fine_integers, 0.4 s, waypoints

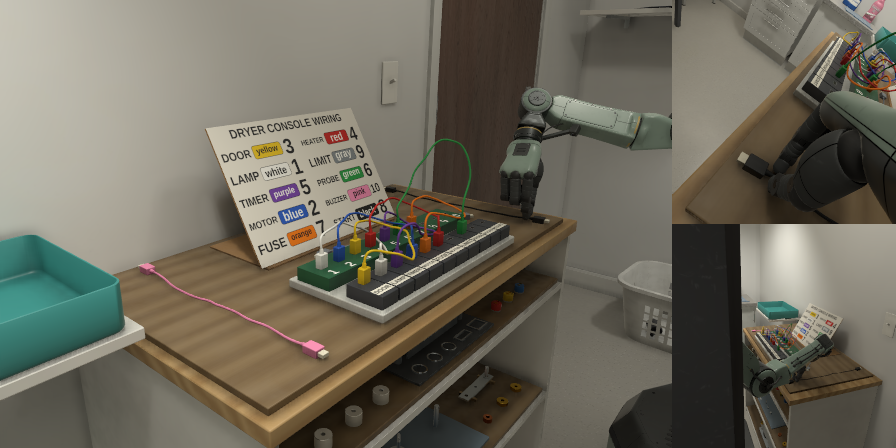R 399 -480 885, -1 10 -99, 99 12 0, 0, tips 20 45 149, 22 67 151, 8 53 90, -13 48 80. Base. Camera 1612 2 1267, -71 -63 -32, -66 75 0
39901,-47972,88529,-20355,-22907,-1047,0,1972,4475,14857,2210,6742,15064,762,5269,8951,-1343,4821,7975,0,0,0

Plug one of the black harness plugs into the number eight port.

39024,-39354,87457,-21656,-21765,-1137,0,1990,4455,14908,2209,6765,15070,759,5269,8992,-1344,4864,7976,-10,0,-4
